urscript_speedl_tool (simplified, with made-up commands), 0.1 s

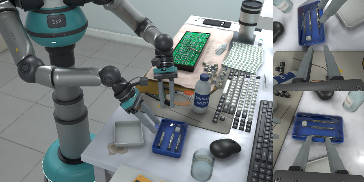R 62 689 793, 64 74 -19, -28 0 -96, 35. L 113 679 893, 5 80 -60, -92 27 28, 26. Camera 741, 0 57 82, 100 0 0

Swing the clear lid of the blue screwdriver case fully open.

right: speedl(in_tool([-0.004, -0.005, 0.003, 0.00, 0.00, 0.00]), a=5)
right: rq_move(188)
left: speedl(in_tool([0.000, 0.000, 0.000, 0.00, 0.00, 0.00]), a=5)
left: rq_move(172)
